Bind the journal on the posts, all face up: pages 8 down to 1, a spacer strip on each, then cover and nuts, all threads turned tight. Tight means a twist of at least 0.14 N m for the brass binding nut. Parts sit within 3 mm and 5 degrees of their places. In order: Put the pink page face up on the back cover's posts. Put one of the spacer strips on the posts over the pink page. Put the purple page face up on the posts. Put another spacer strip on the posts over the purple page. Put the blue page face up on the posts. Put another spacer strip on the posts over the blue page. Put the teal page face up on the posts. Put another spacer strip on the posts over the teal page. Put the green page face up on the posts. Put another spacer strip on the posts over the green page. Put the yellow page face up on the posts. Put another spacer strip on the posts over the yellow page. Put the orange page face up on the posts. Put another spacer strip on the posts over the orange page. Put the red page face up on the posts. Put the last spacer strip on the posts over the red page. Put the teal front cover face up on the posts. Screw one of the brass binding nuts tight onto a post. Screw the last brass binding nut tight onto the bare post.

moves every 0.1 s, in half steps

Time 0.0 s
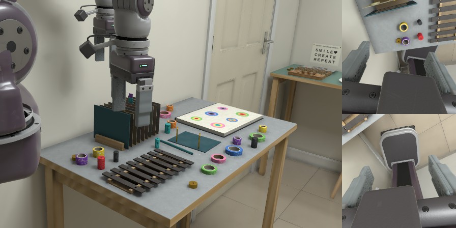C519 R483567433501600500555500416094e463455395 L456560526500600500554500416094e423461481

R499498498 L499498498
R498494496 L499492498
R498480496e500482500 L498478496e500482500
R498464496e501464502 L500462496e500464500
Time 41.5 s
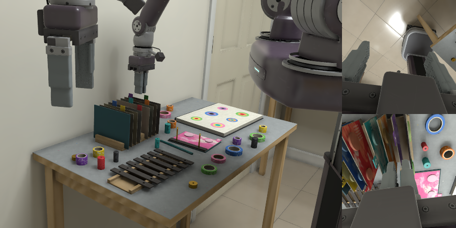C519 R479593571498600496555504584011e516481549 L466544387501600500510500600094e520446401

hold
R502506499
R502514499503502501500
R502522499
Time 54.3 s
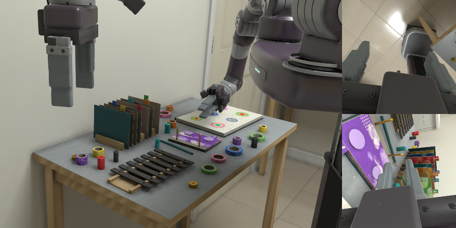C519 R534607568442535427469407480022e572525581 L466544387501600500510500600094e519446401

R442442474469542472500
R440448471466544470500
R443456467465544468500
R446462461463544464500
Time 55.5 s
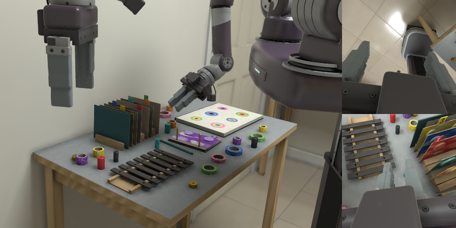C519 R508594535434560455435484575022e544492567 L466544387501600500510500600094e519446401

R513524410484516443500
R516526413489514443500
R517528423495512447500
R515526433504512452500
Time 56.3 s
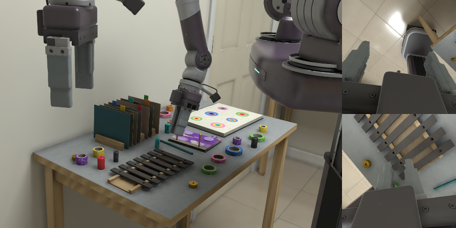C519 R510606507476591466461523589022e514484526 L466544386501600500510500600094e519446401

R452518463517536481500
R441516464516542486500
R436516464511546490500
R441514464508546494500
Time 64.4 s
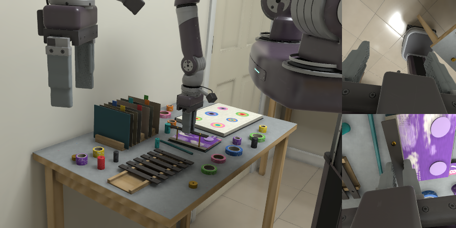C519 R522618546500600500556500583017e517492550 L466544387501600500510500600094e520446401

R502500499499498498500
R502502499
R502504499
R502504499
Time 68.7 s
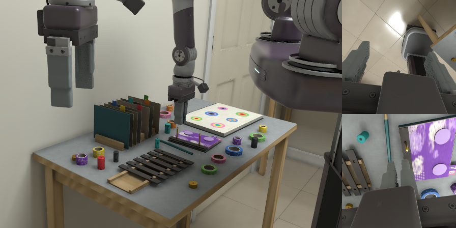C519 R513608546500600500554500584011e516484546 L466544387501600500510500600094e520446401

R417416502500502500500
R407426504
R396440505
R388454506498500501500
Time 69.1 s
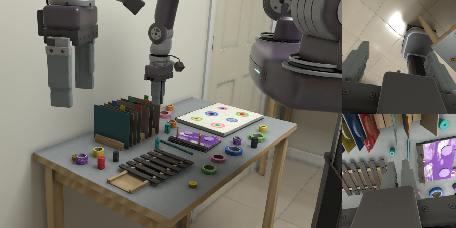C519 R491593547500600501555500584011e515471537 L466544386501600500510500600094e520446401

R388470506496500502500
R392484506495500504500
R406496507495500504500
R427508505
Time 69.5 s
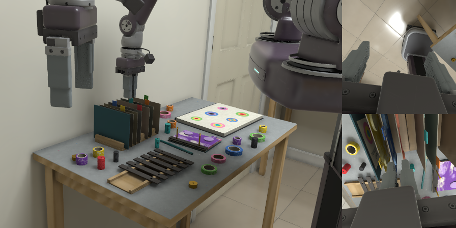C519 R470591548499600498555503583011e510477535 L465544387501600500510500600094e520446401

R453512504499500503500
R475512503499500503500
R492506502
hold
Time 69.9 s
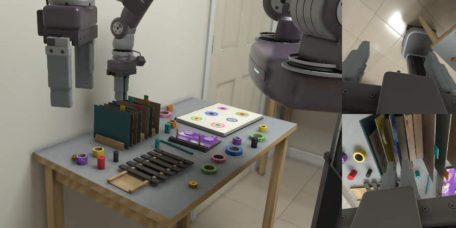C519 R464593549498600497555504583011e507482535 L466544387501600500510500600094e520446401

hold
hold
hold
R500506500500498500500
R500514500
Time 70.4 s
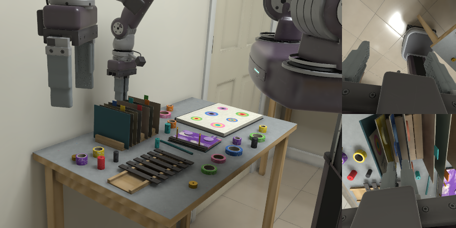C519 R464594549498600497555504584011e507483535 L466544386501600500510500600094e520446401

R500522500501498502500
R502530499501498502500
R504534498
R501532497
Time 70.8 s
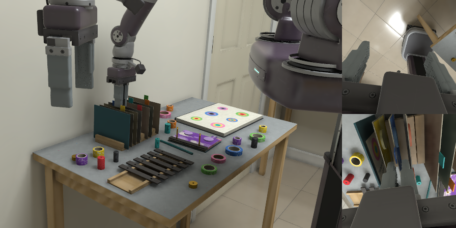C519 R464600548498600497554504584011e506488535 L466544387501600500510500600094e520446401

R501528497502500499500
R499524498504500498500
R498514496504500498500
R500506496504500498500
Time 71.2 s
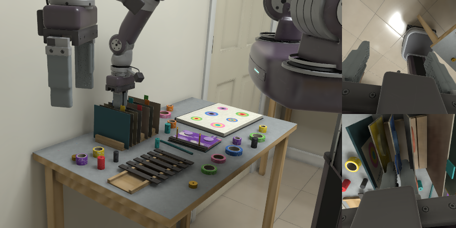C519 R463606548499600499554501584011e504493534 L466544387501600500510500600094e520446401

hold
hold
hold
R503498501500500500489
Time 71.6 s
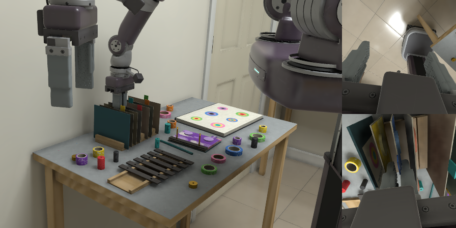C519 R463606548499600500554500584011e504494534 L466544387501600500510500600094e520446401

hold
hold
hold
R502494499
R502488499
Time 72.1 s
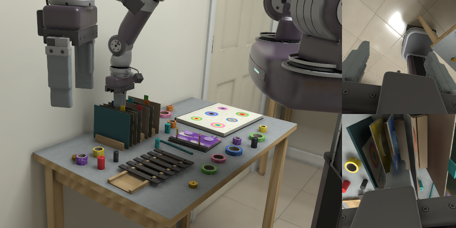C519 R463606548499600500554500584001e504493534 L466544387501600500510500600094e520446401

R502480499
R503474501
R503474501
R502476499
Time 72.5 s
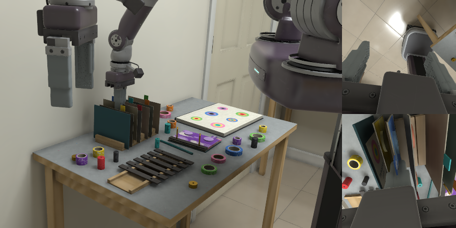C519 R463601548499600500554500584001e505489533 L466544386501600500510500600094e520446401

R502484499
hold
hold
hold
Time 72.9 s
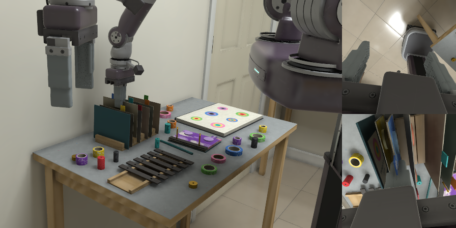C519 R463600548499600500554500584001e505488533 L466544387501600500510500600094e520446401

R504474498
R507446497
R514418496502496504500
R517398494503494507500
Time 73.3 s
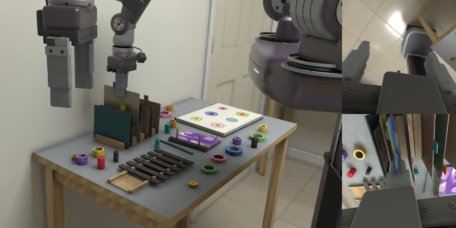C519 R465586547497600501552501585001e508478532 L465544387501600500510500600094e520446401

R515390495508488516500
R515394499511482524500
R514406507514480531500
R513420514516478534500
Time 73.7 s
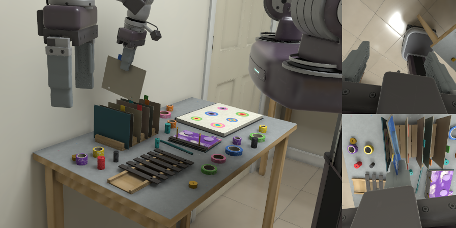C519 R468565547476597509540502592001e520457528 L466544386501600500510500600094e520446401

R516436519520478533500
R521448526525478530500
R529460528527474525500e540464501
R536468530528470518500e536474505
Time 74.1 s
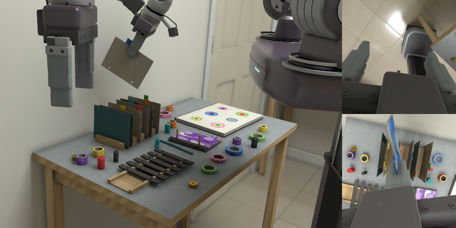C519 R472554553454587519522491597001e532446527 L466544386501600500510500600094e519445401

R540480528528466513500e532484512
R543490522526462508500e527492516
R546498514523458502500e523496520
R549506510522456501500e519500526
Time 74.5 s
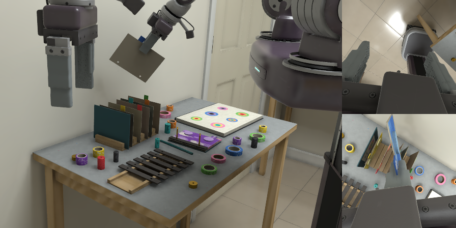C519 R482553557444580519493473596001e538443531 L466544387501600500510500600094e519445401

R551514505521454501500
R552520502516452501500
R548522499512454503500
R544524499511456506500
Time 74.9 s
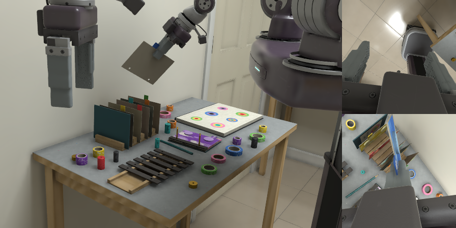C519 R492558557437577507462461584001e542446539 L466544387501600500510500600094e519445401

R543524497509458509500
R538520500507460514500
R534520502506460517500
R530518503506460522500
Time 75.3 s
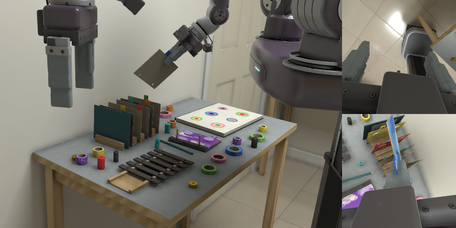C519 R500562557429570491443451566001e547453553 L466544387501600500510500600094e519445401

R529516504507458525500
R528514507507458530500
R530512508508460532500
R533514509512458534500
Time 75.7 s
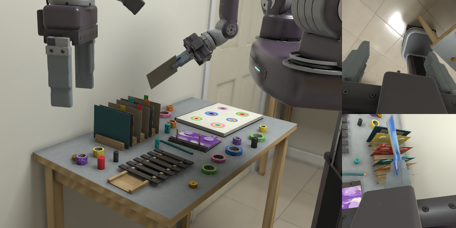C519 R506566559421554471439434543001e554465567 L466544387501600500510500600094e519445401

R535520508513456536500
R538526506513454538500
R545534507516452539500
R552544507517452536500
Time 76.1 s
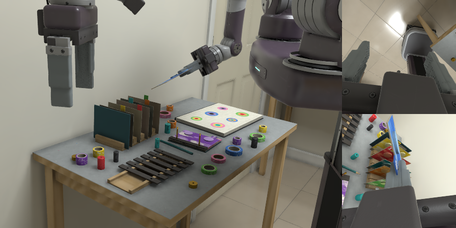C519 R514571561422538450448416518001e562482579 L466544387501600500510500600094e519445401

R559558503516452534500
R563570502517454532500
R560582501517458527500
R553592500517462523500
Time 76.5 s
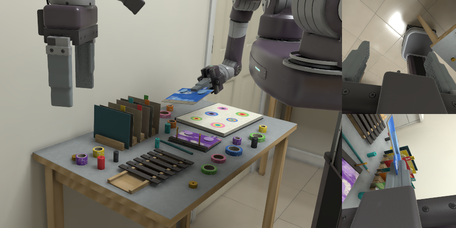C519 R528589563438527427471405490001e567506584 L466544387501600500510500600094e519445401

R542592500517470518500e506602504 Le500502500
R530588499515478513500e504588498 Le500504500
R521570497512486507500
R514550496511492506500
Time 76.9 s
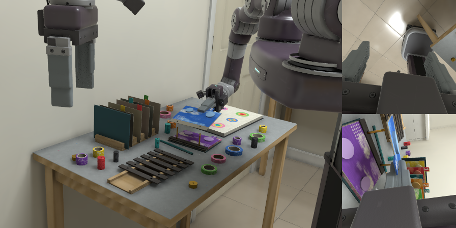C519 R534606563446528420482404478001e569526584 L466544387501600500510500600094e519446401

R505526497508496503500
hold
hold
hold
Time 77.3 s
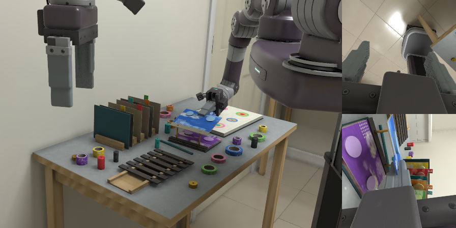C519 R535609563448530420484405475001e569529583 L466544387501600500510500600094e519446401

hold
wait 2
R499500498
R499504498
R499504498497500499500
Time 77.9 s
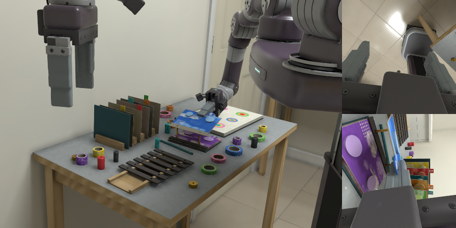C519 R534610563448530420483405475001e569529583 L466544387501600500510500600094e519446401

R501504497
R501506497
R502506499
R502504499
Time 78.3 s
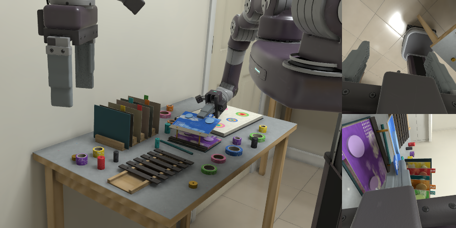C519 R534611563448529420483404476001e569532582 L466544387501600500510500600094e519446401

hold
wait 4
R503498496
hold
hold
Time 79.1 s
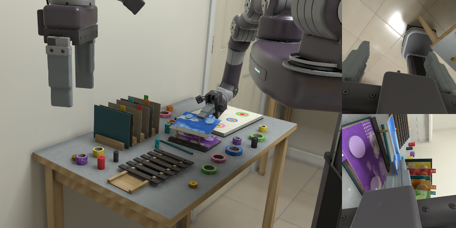C519 R534612562448529420483404476001e569532582 L466544387501600500510500600094e519446401

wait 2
R501498497503500501500
R503500496
R504502498
R502502499
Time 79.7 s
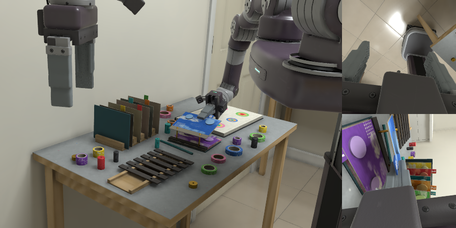C519 R535612562448530420483405475001e569532582 L466544387501600500510500600094e519446401

R502504499
R501506497
R501508497
R502508499
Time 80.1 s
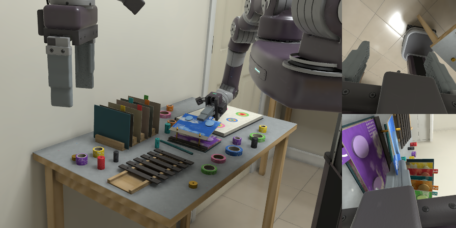C519 R535614562448530420483405475001e569534581 L466544387501600500510500600094e519446401

R502508499
R502508499
R501508497
R503508496
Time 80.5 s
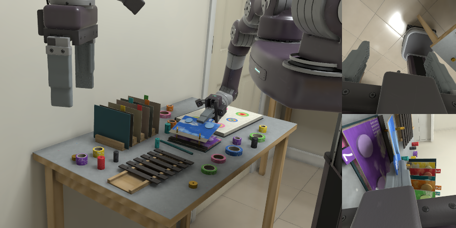C519 R535616562448530420483405475001e569536581 L466544387501600500510500600094e519446401

R503508496
R502508499
R502508499
R502508499
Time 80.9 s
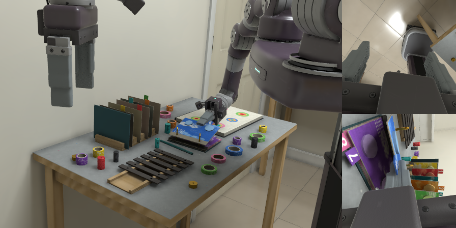C519 R535618562448530420483405475001e569539580 L466544387501600500510500600094e519446401

R502506499
R501504497500502500540
R501500497500502500540
R502498499500500500528
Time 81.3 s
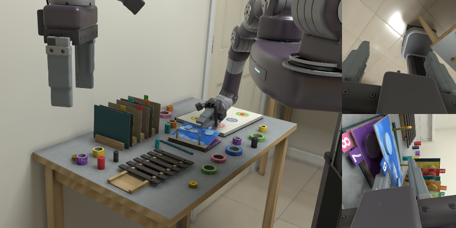C519 R535619562447530421483405475041e569540579 L466544387501600500510500600094e519446401

R502498499
hold
hold
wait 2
R509492509
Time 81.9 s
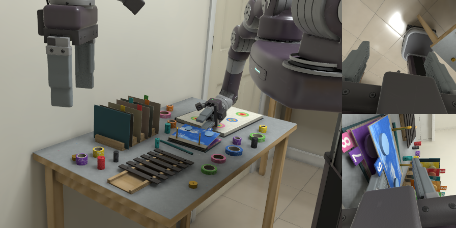C519 R535619562447530420483405475043e569541579 L466544387501600500510500600094e519446401

R516486519
R521476526
R519466526500502500500
R505454520494508496500
